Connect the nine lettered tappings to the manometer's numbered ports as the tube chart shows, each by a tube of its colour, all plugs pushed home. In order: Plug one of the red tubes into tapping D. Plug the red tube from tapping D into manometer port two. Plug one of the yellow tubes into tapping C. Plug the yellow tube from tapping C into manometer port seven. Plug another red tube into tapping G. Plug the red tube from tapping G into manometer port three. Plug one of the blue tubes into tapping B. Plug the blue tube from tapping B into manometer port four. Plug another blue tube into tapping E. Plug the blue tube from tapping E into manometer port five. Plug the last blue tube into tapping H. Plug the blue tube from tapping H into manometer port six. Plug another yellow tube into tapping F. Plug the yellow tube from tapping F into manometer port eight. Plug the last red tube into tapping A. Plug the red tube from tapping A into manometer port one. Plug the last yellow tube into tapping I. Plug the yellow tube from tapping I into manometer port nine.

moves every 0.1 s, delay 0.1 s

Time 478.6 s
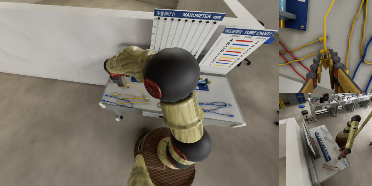C560 R467661364509594532512531406012e519536274

R564469514523483472500e517490476
R563468514523484471500
R562468515522485470500
R561473517520484470500
R560478520517483469500
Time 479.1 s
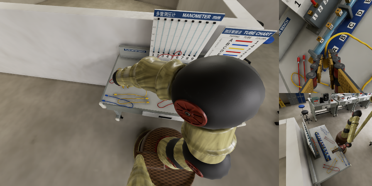C560 R499646373532564570558545432012e529532263

R560485523515482469500
R558490525514482468500
R554498524513484469500
R548505522512487471500
R538514517509490476500
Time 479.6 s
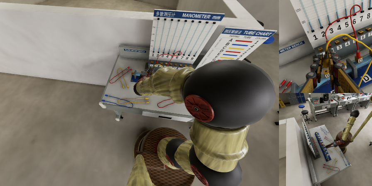C560 R528642385532527591592516463012e533537271

R527519511507494482500
R516519505504497490500
R507516501502499496500
R503509499
hold
